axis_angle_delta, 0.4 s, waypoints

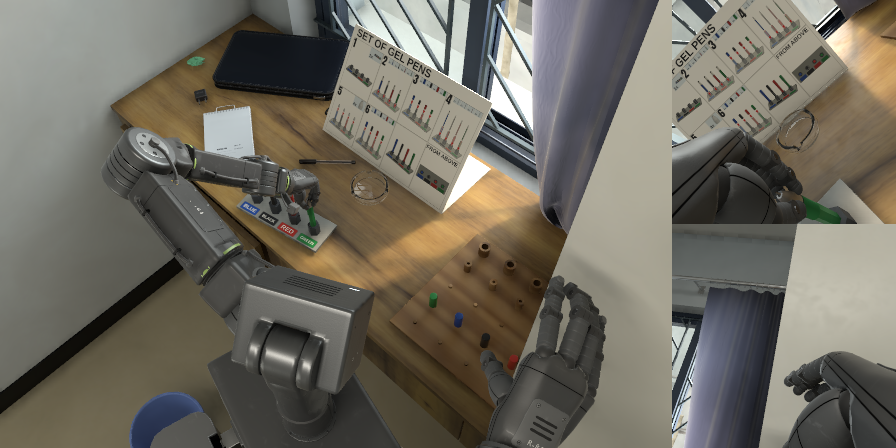R 234 -120 1640, 53 74 -42, 65 -3 76, 81, tips 13 -10 103, 18 89 104, 3 90 105, -11 90 102, -24 88 86. L 296 557 1009, 0 0 -100, -95 -31 0, 4, tips 15 -31 104, 20 -47 106, 5 -49 105, -8 -35 48, -18 -35 43. Base. Camera 5 -276 2165, 22 53 -82, 87 -49 -8

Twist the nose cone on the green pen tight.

right position: 0.2 0.0 0.0; rotation: 0.27 0.96 0.07 0.1; thumb: 0.0 0.0 0.0
left position: 0.2 0.1 0.0; rotation: 0.00 0.00 -1.00 38.9; gripper: 0.0; thumb: -0.2 -1.2 -0.4; index: -0.2 0.8 -0.3; middle: 0.0 0.6 -0.2; ring: 0.0 -0.1 -0.1; little: 0.0 0.0 0.0
base: 0.0 0.0 0.0
